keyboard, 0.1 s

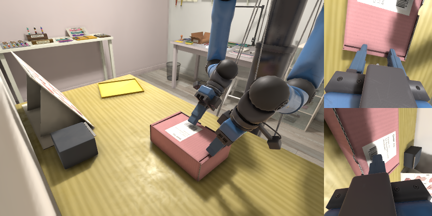R 118 372 539, -55 70 -45, -55 -71 -44, 0. L 174 375 410, -26 93 27, 75 2 66, 50. Base. Camera 467, 1 51 86, 100 -2 0

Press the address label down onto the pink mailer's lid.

R> a7 f4 s6
